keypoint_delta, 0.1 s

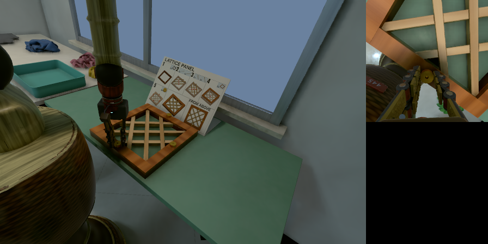R -200 501 544, 0 100 0, 100 0 4, 26. Base. Camera 567, 7 57 82, 99 -12 0

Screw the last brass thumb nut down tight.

R500500500514500519486500480 B500500500
